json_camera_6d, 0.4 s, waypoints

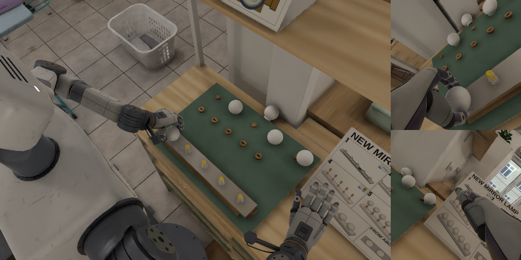R 305 244 854, 37 11 92, 45 -89 -8, 30, tips 55 104 75, 27 143 97, 4 153 102, -17 145 97, -40 123 85. L -86 12 1115, 12 51 85, -77 59 -25, 47, tips 14 -16 124, 24 -78 125, 6 -77 125, -10 -40 62, -21 -40 56. Base. Camera 1022, -12 -51 -85
{"right": {"position": [0.305, 0.244, 0.854], "rotation": [-0.808, -0.448, 0.382, 0.454, -0.887, -0.078], "gripper": 0.030, "thumb": [0.055, 0.104, 0.075], "index": [0.027, 0.143, 0.097], "middle": [0.004, 0.153, 0.102], "ring": [-0.017, 0.145, 0.097], "little": [-0.040, 0.123, 0.085]}, "left": {"position": [-0.086, 0.012, 1.115], "rotation": [0.633, 0.623, -0.460, -0.765, 0.592, -0.252], "gripper": 0.047, "thumb": [0.014, -0.016, 0.124], "index": [0.024, -0.078, 0.125], "middle": [0.006, -0.077, 0.125], "ring": [-0.010, -0.040, 0.062], "little": [-0.021, -0.040, 0.056]}, "base": [0.000, 0.000, 0.000]}

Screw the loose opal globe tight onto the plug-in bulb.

{"right": {"position": [0.306, 0.244, 0.855], "rotation": [-0.808, -0.448, 0.382, 0.455, -0.887, -0.078], "gripper": 0.030, "thumb": [0.055, 0.104, 0.075], "index": [0.027, 0.143, 0.098], "middle": [0.004, 0.153, 0.102], "ring": [-0.017, 0.145, 0.098], "little": [-0.040, 0.123, 0.085]}, "left": {"position": [-0.084, 0.012, 1.115], "rotation": [-0.008, 0.858, -0.514, -0.994, 0.048, 0.096], "gripper": 0.032, "thumb": [0.016, -0.032, 0.121], "index": [0.023, -0.069, 0.124], "middle": [0.006, -0.071, 0.124], "ring": [-0.010, -0.041, 0.058], "little": [-0.021, -0.040, 0.053]}, "base": [0.000, 0.000, 0.000]}
